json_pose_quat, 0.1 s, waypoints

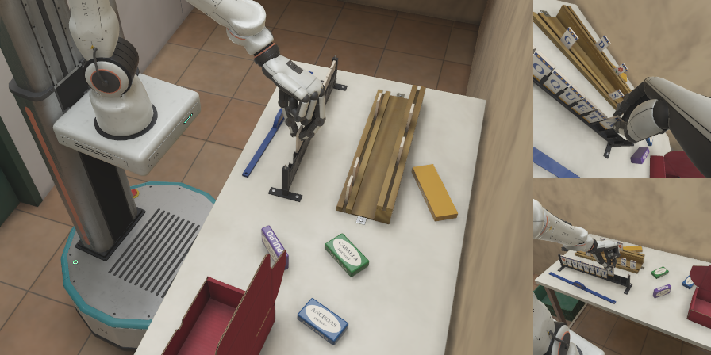R 533 97 130, 13 -32 -94, 99 15 8, 2, tips 21 54 176, 34 77 178, 8 77 178, -14 60 80, -31 59 73. Base. Camera 934 -836 1118, -31 58 -75, 89 45 -2
{"arm": {"position": [0.533, 0.097, 0.130], "rotation": [0.156, 0.648, 0.742, -0.080], "gripper": 0.002, "thumb": [0.021, 0.054, 0.176], "index": [0.034, 0.077, 0.178], "middle": [0.008, 0.077, 0.178], "ring": [-0.014, 0.060, 0.080], "little": [-0.031, 0.059, 0.073]}, "base": [0.000, 0.000, 0.000]}

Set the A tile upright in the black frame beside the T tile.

{"arm": {"position": [0.533, 0.097, 0.126], "rotation": [0.156, 0.647, 0.742, -0.079], "gripper": 0.000, "thumb": [0.022, 0.067, 0.172], "index": [0.032, 0.071, 0.175], "middle": [0.008, 0.070, 0.174], "ring": [-0.015, 0.060, 0.080], "little": [-0.030, 0.058, 0.073]}, "base": [0.000, -0.001, 0.000]}
